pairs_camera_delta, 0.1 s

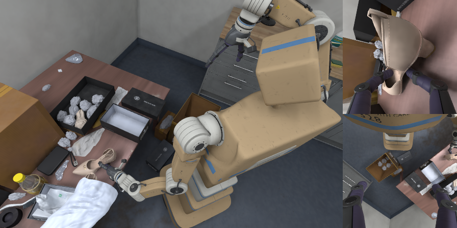R 208 -209 708, -16 49 86, -92 25 -32, 126, tips 0 -74 146, 0 74 147. L -383 285 1013, -75 -24 62, 46 48 74, 24, tips 0 20 146, 0 -20 146. Camera 1082, 13 -56 -81

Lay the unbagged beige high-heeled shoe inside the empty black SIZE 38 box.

R: position x=+0 y=+0 z=+0 | L: position x=-8 y=-3 z=+5 rotation rx=-0.1 ry=+0.0 rz=-0.1 grip=-12 thumb thumb_x=+0 thumb_y=-7 thumb_z=-2 index index_x=+0 index_y=+9 index_z=-3
